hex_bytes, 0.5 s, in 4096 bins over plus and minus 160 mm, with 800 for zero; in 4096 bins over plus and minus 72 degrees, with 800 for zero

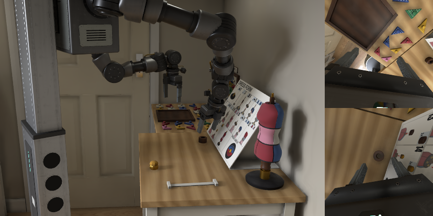R 200 485 1433, -19 94 28, 84 1 55, 71. L 54 415 1725, 0 100 0, 53 0 -85, 110. Base. Camera 556, 0 26 96, 100 -1 0

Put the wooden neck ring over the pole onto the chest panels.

8148108238067FE7EA59D800800800800800800000800800800
